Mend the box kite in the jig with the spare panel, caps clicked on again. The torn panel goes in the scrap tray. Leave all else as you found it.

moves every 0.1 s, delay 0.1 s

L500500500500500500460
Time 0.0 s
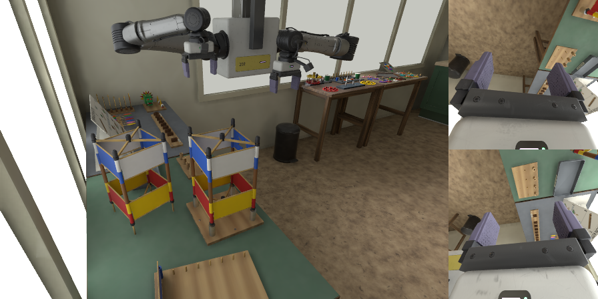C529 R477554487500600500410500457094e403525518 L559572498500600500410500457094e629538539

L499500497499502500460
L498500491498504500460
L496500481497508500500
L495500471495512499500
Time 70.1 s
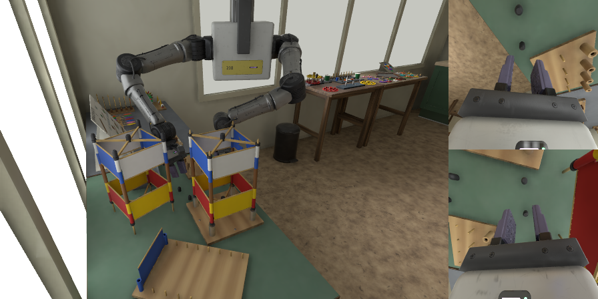C529 R453648461531590470434498425031e397554525 L495649490498600496402499522032e571571507

R501447501502486506500e493472505 L500446499495504502500e512467492
R500447501502486506500e495472504 L500446499495504502500e511464493
R499447501503485505500e496474506 L499445498496505502500e509466495
R499448501503485505500e499477503 L499447498496505501500e509467497
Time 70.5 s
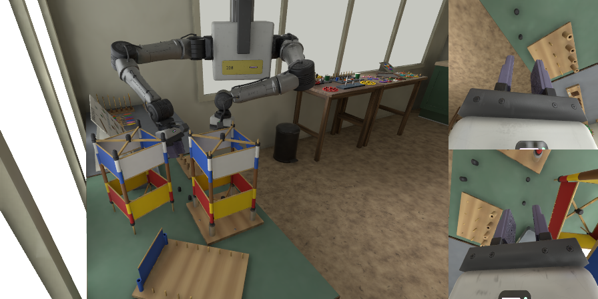C529 R453622462529594480454495411031e394542528 L495623490494599488404497529032e577556503

R499447501502486505500 L499446496495504501500e508468498
R498447501502486505500e500484502 L500447492495504502500e506468499
R493450502502485506500e499482505 L500449486495505502500e507469500
R488454504502484506495e499481506 L500450479495506502500e506472501
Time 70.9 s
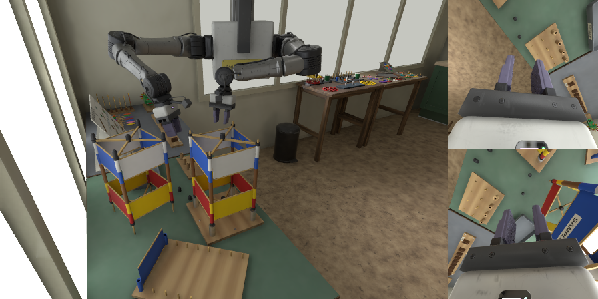C529 R452600462525596489474495403031e393533530 L495600488490598482406497535032e580543502

R482463506502483506500e497484507 L499456469494506503500
R476476507503483507500 L499466460493506503500
R472490508502484506500 L500479452493506503500
R471500509502486506500 L500490447494506502500
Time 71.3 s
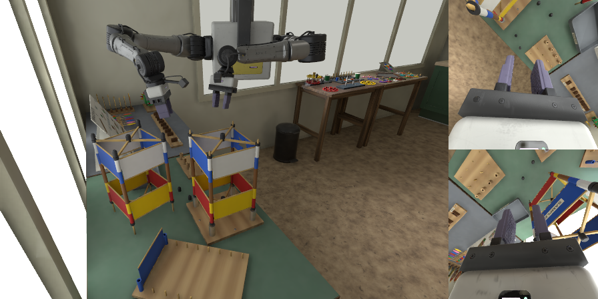C529 R445584465518598497499497400028e391526533 L495581475485595474410497544032e582533503

R476505508502489504500 L500496445494505502500
R484505505501493503500 L499499445494504502500
R492504502 L500501444495504502500e481508501
L500501446495505502500e475506501
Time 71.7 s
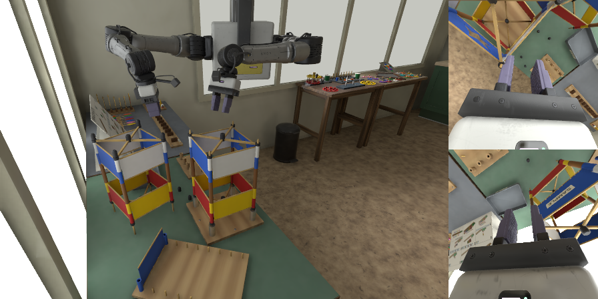C529 R435584468512599502515500401026e388528537 L495578455480593469414498550032e578536503

R500500500 L500500448495504502500
L500500452495503502500
L499501465496503502500
L499501478497502501500
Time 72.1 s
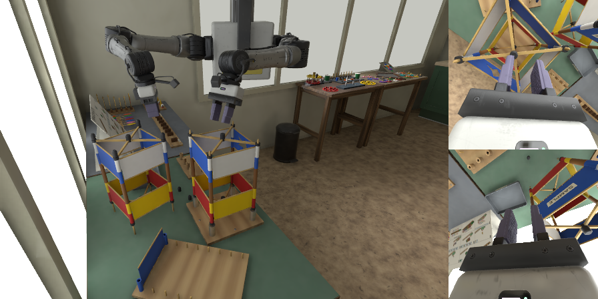C529 R434585468511599502517500401026e388528537 L495578430475590464417499556032e565539504

L500501489
hold
hold
hold
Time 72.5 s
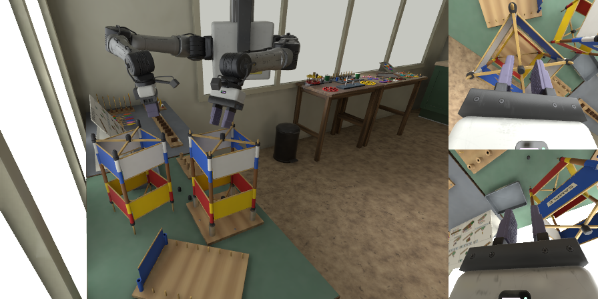C529 R434585468511599502516500401026e388528537 L495578424473589462418500558032e558540505

hold
L499505500
L499510500
L499515501
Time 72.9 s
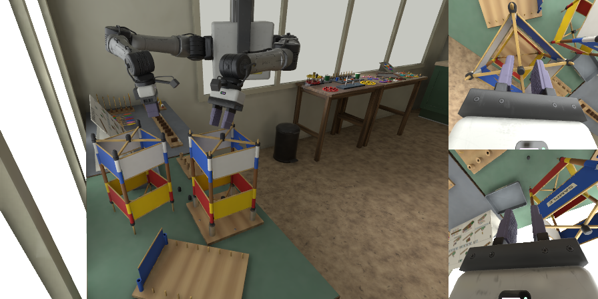C529 R434585468511599502516500401026e388528537 L495579424473588462418500558032e558541505

L500517501
L500516500
L500512500
L500507500500500501500
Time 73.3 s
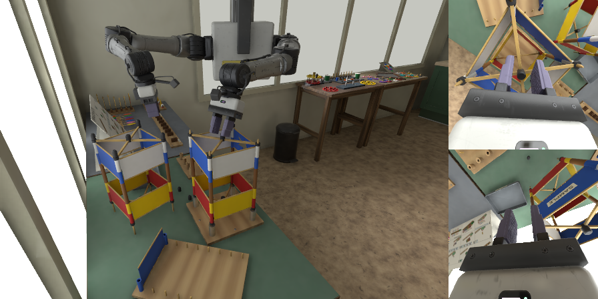C529 R434585468511599502516500401026e388528537 L494586424473588462418500558032e558544505

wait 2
L500500500500500500468
hold
L500500500
hold
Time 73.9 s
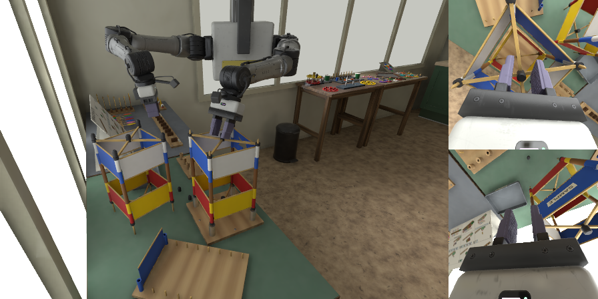C529 R434585468511599502516500401026e388528537 L494587424472588462418499558032e559545505

hold
hold
hold
hold
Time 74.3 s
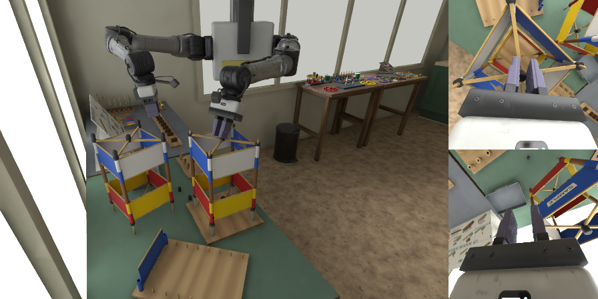C529 R434585468511599502516500401026e388528537 L494587424473588462418499558014e559545505

L500499500
L500494500
L500488500
L500484500
L500481500
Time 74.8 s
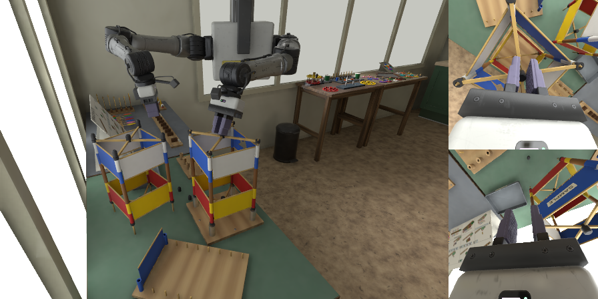C529 R434585468511599502516500401026e388528537 L494584424473588462418499558014e559544505

L500480500
L500481500
L500489500
hold
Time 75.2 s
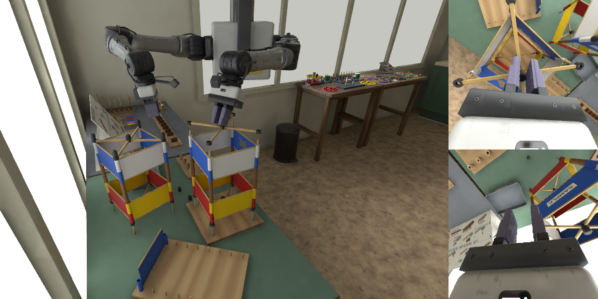C529 R434585468511599502516500401026e388528537 L494577424472588462418499558014e559540505

L500500500
hold
B500500501
B500500509
B500500524
B500500541
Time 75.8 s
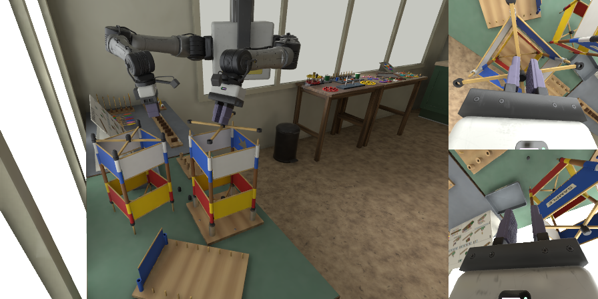C529 R434585468511599502517500401026e388528536 L495575424473588462418499557014e559540505

B500500555
B500500564
B500500568
B500500567
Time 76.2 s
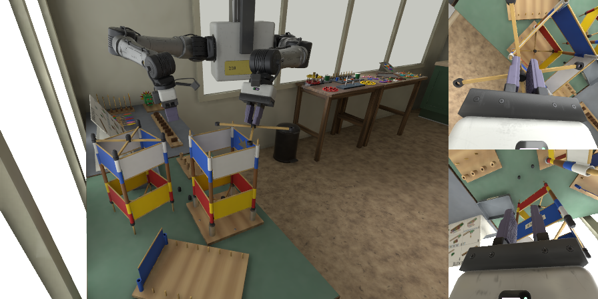C529 R457585456511599504532500405026e400528516 L523575422479588458410499544014e574540512

B500500561
B500500551
R499500500 B500500536
B500500519
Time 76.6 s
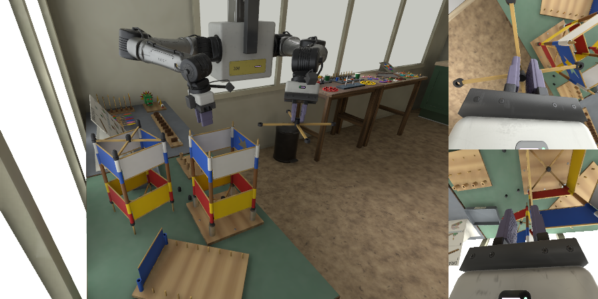C529 R482585447510599505547500412026e418528496 L554575425486588455404499528014e589540523

hold
hold
hold
hold
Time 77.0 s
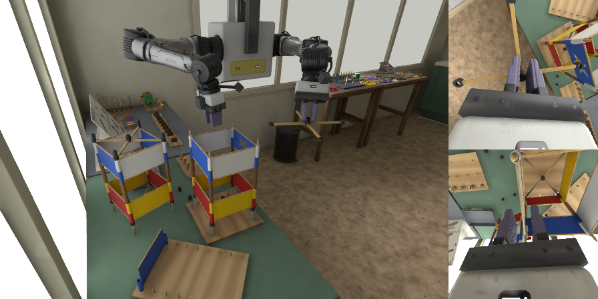C529 R490585445509599506551500414026e421528492 L562576426488588454403499524014e592540525

hold
R499499500499502502500
R498498500498504504500
R497501499496505506500
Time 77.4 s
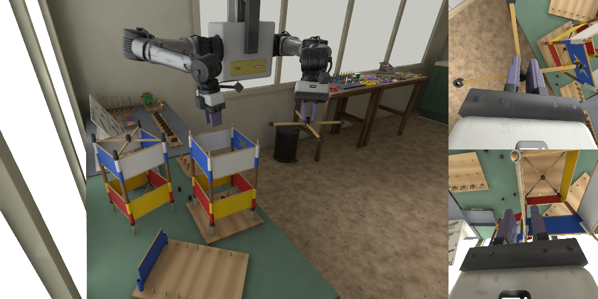C529 R490585445508600505551500414026e421528492 L562575426488588454403499524014e592540525

R497505499496506507500
R498511500497505505500
R499515500
R499511500
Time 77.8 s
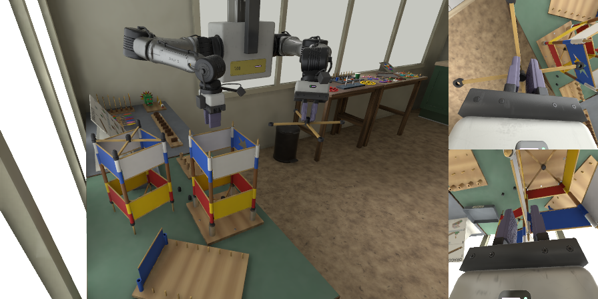C529 R489586445501600500544500410026e423527492 L562575426488588454403499524014e592540525

hold
hold
R500500500
R500501500
R500505500
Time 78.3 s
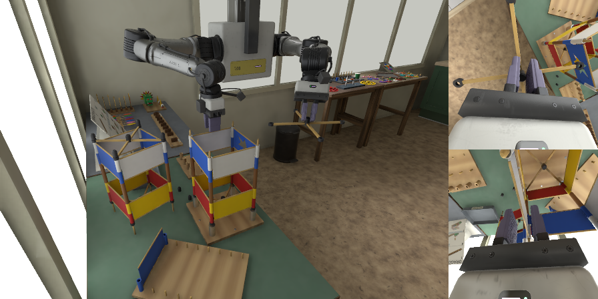C529 R488590445500600500543500410026e423528492 L562575426488588454403499524014e592540525

R500510500
R500515501
R500518501
R500516500
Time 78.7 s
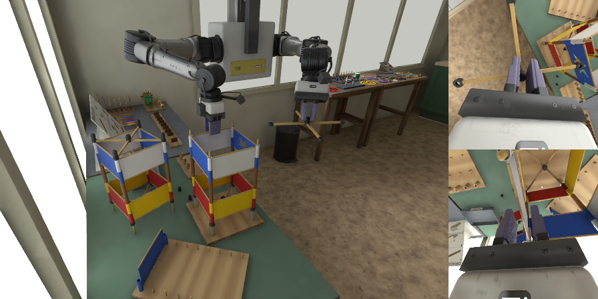C529 R488594445500600500544500410026e423530491 L562575426488588454403499524014e592540525

R500512500
R500507500
hold
hold
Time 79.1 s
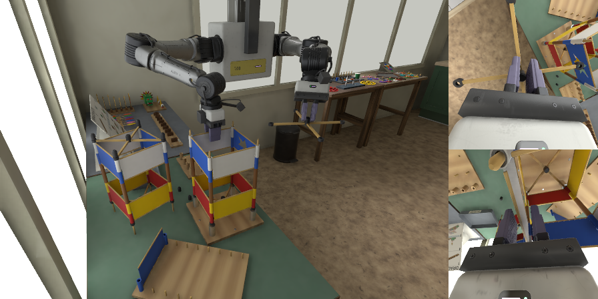C529 R488599445500600500544500410026e423532491 L562575426488588454403499524014e592540525

R500499500500500500474
hold
hold
hold
hold
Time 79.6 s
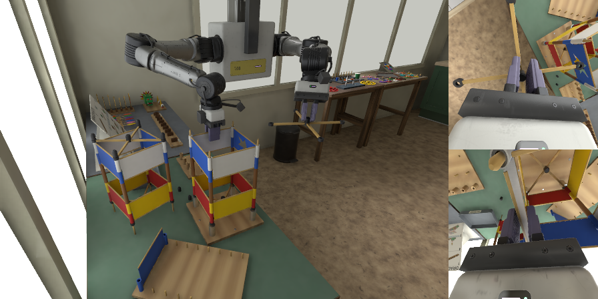C529 R488599445500600500544500410017e423532491 L562575426488588454403499524014e592540525

hold
R500499500
R500493500e500494501
R500486500
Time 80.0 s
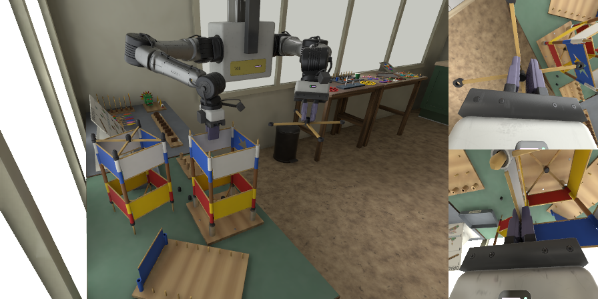C529 R488599445500600500544500410002e423532491 L562575426488588454403499524014e592540525

R500481500500499500500
R499478500501499499500
R499477500502500497500
R498479499503500494500
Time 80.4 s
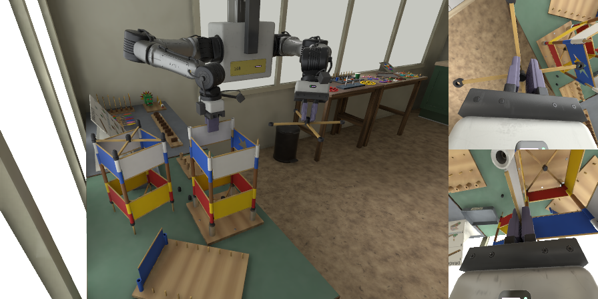C529 R488591446501600500544500410002e422529492 L562575426488588454403499524014e592540525

R499484499504500493500
R499488500504500494500
R500494500502500496500
hold
